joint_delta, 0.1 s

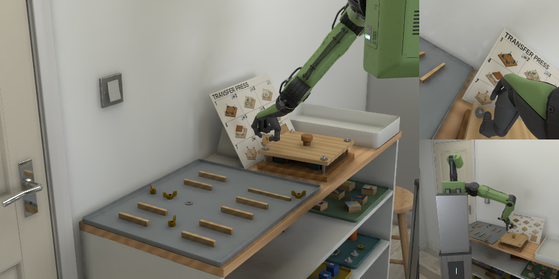R joints -50 70 97 -39 109, 273 -562 101, 3 -5 -100, 64 -76 6, 18, tips 17 24 106, 17 69 107, 6 44 74, -10 40 66. Torso joints 910. Base. Camera 631 1408 766, -8 -95 -31, -100 9 -2

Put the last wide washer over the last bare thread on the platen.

R463548523480561501t500500500i500500500m500500499r500500500 B500500500
